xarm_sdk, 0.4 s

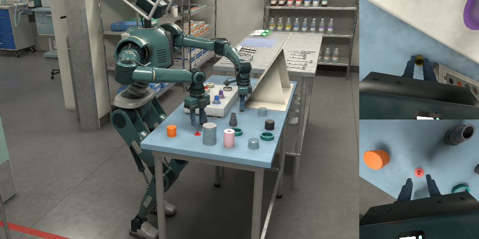R 414 -328 62, 0 0 -100, 50 86 0, 36. L 534 12 22, -1 0 -100, -26 97 0, 21. Base. Camera 945 -1804 728, -36 85 -38, 93 37 -3
right.set_servo_cartesian([414.2, -328.3, 62.3, 180.0, 0.2, 149.9])
right.set_gripper_position(278)
left.set_servo_cartesian([534.3, 12.3, 22.3, 179.9, -0.4, -164.9])
left.set_gripper_position(163)
base.move(0.0, 0.0, 0.0)

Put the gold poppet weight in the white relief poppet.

right.set_servo_cartesian([414.1, -328.1, 62.4, 180.0, 0.2, 149.9])
left.set_servo_cartesian([526.9, 12.1, 66.8, 180.0, -0.4, -167.7])
left.set_gripper_position(126)
base.move(0.0, -0.1, 0.0)
